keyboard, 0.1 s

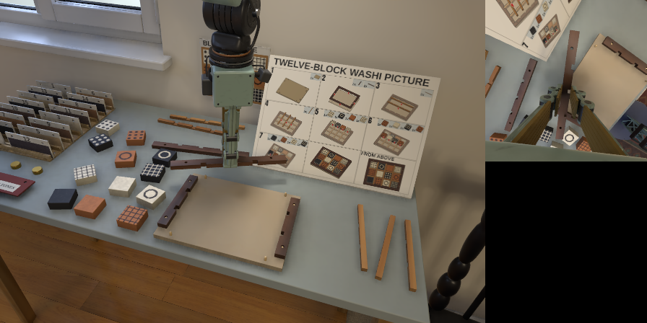R -17 518 707, -1 100 0, 13 0 -99, 21. Camera 614, 2 60 80, 100 -3 0

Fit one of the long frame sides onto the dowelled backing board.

> d9 f2 s6 e6 x21
